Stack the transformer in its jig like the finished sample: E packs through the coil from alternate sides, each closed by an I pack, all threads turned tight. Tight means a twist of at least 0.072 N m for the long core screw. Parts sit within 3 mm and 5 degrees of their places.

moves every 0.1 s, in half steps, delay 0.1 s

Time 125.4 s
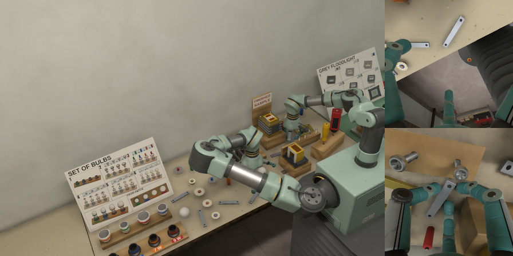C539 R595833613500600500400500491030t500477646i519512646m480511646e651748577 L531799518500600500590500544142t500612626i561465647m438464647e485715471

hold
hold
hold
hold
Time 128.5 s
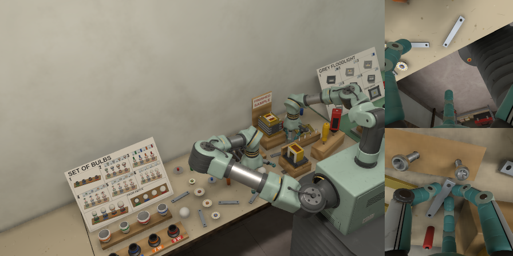C539 R595833613500600500400500490017t500478647i512507647m490507648e650746577 L531799518500600500590500544142t500612626i561465647m438464647e485715471

Rm506496499
Rm506496499
Rt500506498i493496497m508494496
Rt500519491i479488486m521486483
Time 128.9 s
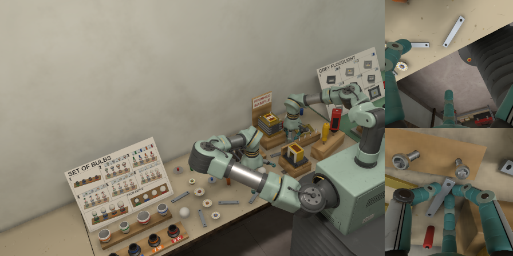C539 R595833613500600500400500490013t500478647i511507646m494506648e650746577 L531799518500600500590500544142t500612626i561465647m438464647e485715471

Rt500529483i468482473m531480468
Rt500532480i468481470m532479465
Rt500525484i470483472m530481468
Rt500525484i470483472m530481468
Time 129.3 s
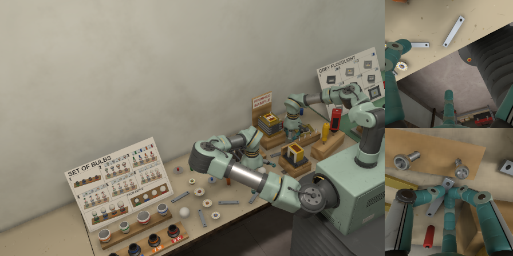C539 R595832613500600500400500490002t500484644i507503643m497503644e649746577 L531799518500600500590500544142t500612626i561465647m438464647e485715471

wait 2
R501490499 L501488499
R501474499 L501480499
R501442499 L500476503501500499500
R501410499 L498482511503500497500
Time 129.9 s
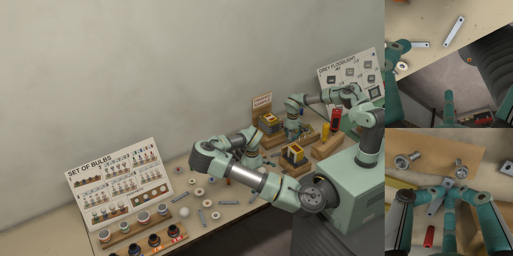C539 R595830613500600500400500490003t500484644i507503643m497503644e650744577 L531797518500600500590500544142t500612626i561465647m438464647e486715470

R503386494e511426497 L490488537505500491500
R506372487500498500500e513414495 L480494569508500485500
R512366463500494500500 L469496605512500475500
R520368431500490500500 L463498629514500470500
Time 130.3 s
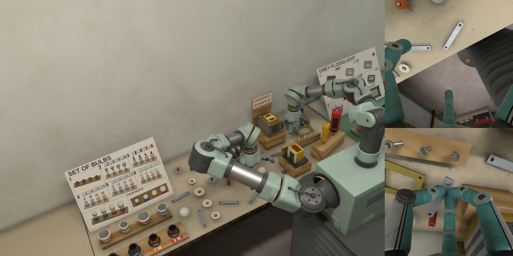C539 R595815612500600500401500490003t500484644i507503643m497503644e653731577 L529796524505600502590495544142t500612626i561465647m438464647e485716471

R528378390500484500500 L457498645517500467500
R532392358500480500500 L456500649518500465500
R525420336499476499500 L456508652520500464500
R513448328499476499500 L456520652520498464500
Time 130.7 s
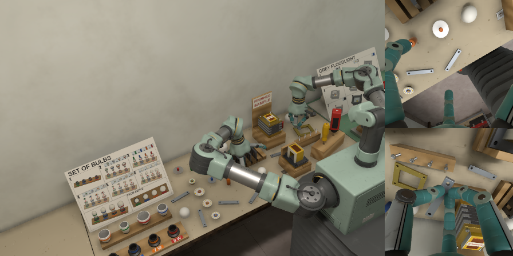C539 R599796594500600500402500481003t500484644i506503643m497503644e664717574 L523796549524596511587473542142t500612626i561465647m438464647e486724477

R495474328499474499500 L456546649520498467500
R477488330499474499500 L458568641518498468500
R454494334497474500500 L466572615516500474500
R437496337499474501500 L477562582512500481500
